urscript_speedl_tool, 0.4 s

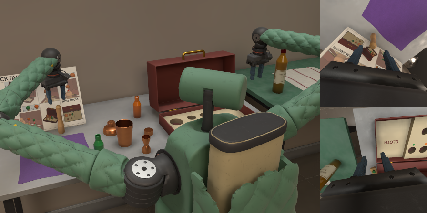R 480 716 1756, 0 100 0, -84 0 -53, 40. L -489 773 1611, 0 100 0, -71 0 -71, 60. Base. Camera 956, 0 45 89, 100 0 0

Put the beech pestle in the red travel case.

speedl(in_tool([-0.001, 0.000, 0.000, 0.00, 0.00, 0.00]), a=5) # right
rq_move(161) # right
speedl(in_tool([-0.001, -0.001, 0.102, 0.00, -0.01, 0.00]), a=5) # left
rq_move(116) # left
set_base([0.000, 0.000, 0.000])
